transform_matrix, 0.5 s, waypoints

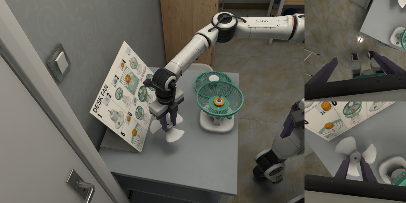R 599 -271 113, 1 0 -100, -94 -35 -1, 36. L 361 94 326, 0 0 -100, 0 -100 0, 128. Base. Camera 754 259 926, -13 -63 -76, -94 33 -12
right matrix: 0.351 -0.937 0.005 0.599 -0.937 -0.351 0.000 -0.271 0.002 -0.005 -1.000 0.113; gripper: 0.036
left matrix: 1.000 -0.001 -0.001 0.361 -0.001 -1.000 -0.002 0.094 -0.001 0.002 -1.000 0.326; gripper: 0.128
base: 0.000 0.000 0.000

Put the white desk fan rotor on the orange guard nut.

right matrix: 0.544 -0.839 0.003 0.555 -0.839 -0.544 0.002 -0.273 0.000 -0.004 -1.000 0.206; gripper: 0.000
left matrix: 1.000 -0.001 0.000 0.361 -0.001 -1.000 -0.001 0.094 0.000 0.001 -1.000 0.326
